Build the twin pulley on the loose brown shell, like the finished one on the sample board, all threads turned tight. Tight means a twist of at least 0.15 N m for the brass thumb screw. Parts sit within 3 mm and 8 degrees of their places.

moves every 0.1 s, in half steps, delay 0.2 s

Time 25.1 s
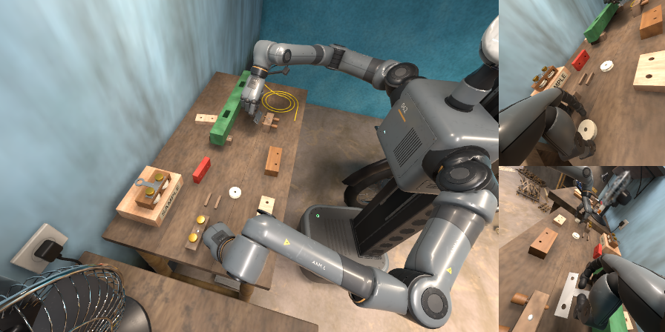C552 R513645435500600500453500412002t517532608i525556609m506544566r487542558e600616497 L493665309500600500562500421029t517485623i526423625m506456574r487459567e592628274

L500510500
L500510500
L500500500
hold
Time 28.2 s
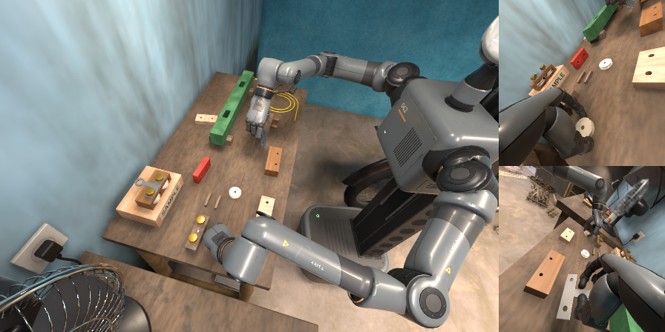C552 R519647402501600500462500407002t516532608i525556609m506544566r487542558e587620484 L493667310500600500562500421020t517479623i526429625m506456567r487458559e592629274

R504500481 Lt501491499m500500498r500499498
Lt501492499
Lt501493499i500507499
R498498501 Lt501492499i499508499
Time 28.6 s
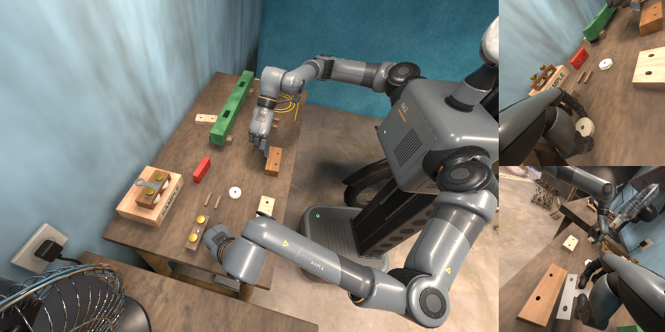C552 R520648394500600500464500407002t516532608i525556609m506544566r487542558e585620482 L493667310500600500562500421019t517478623i526429624m506455564r486457557e592629274

Lt501491499i499509499
Li499510498
Lt501490498
hold
R503502498500502500500 Li499509498
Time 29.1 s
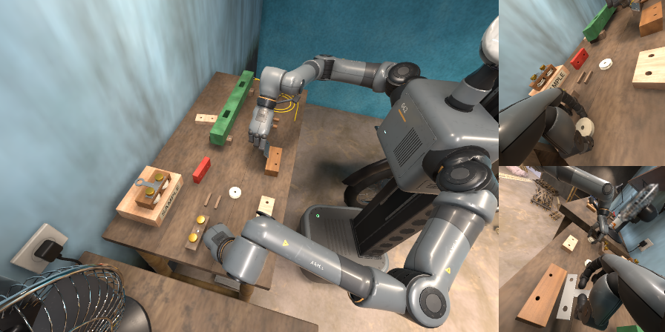C552 R520648394500600500464500407002t516532608i525556609m506544566r487542558e585620482 L493667310500600500562500421019t516478623i526429625m506455564r486457557e592629274

R521506491500506500500
R539510486500510500500
R545514485500512500500
R541518485500512500500
R525522491 Lt502492499i499508498
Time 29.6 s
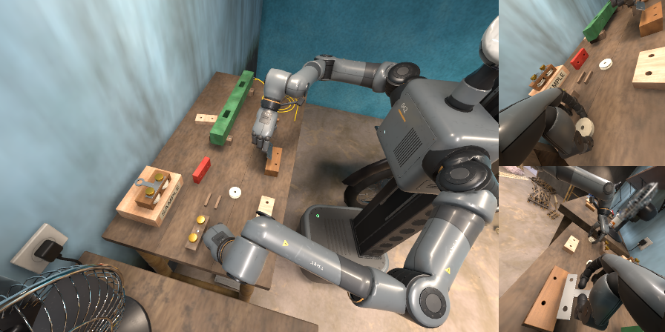C552 R526649392500600500459500409002t516532608i525556609m506544566r487542558e587622484 L493667310500600500562500421019t516478623i526429625m506455564r486457557e592629274

R509524496t502505498 Lt502491499i499509498
R500522500
R496520501500500500500
R493518500 Lt502490498
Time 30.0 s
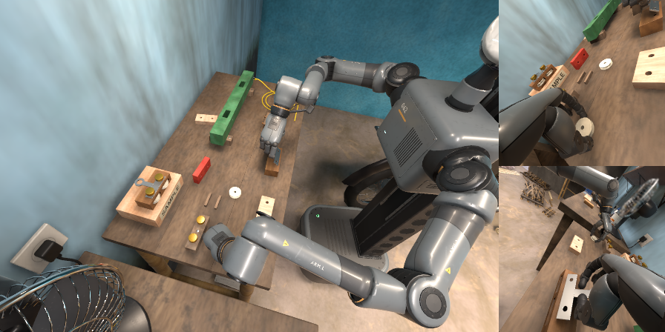C552 R530654391500600500456500410002t517532608i525556609m506544566r487542558e589624485 L493667310500600500562500421019t516478623i526429625m506455564r486457557e592629274

R494516502
hold
R500502500
hold
